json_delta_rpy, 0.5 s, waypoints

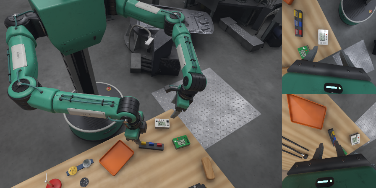R 767 -55 130, 15 15 -98, -65 76 2, 40. L 742 173 118, -16 -16 -97, -70 71 -1, 78. Camera 1021 -269 854, -48 39 -79, 60 80 4

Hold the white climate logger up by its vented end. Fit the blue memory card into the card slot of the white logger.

{"right": {"position": {"x": 21.5, "y": 43.8, "z": -37.7}, "rotation": {"roll": 1.0, "pitch": -2.6, "yaw": 7.0}}, "left": {"position": {"x": 20.8, "y": -17.5, "z": -45.7}, "rotation": {"roll": -1.0, "pitch": 1.9, "yaw": 7.6}}}
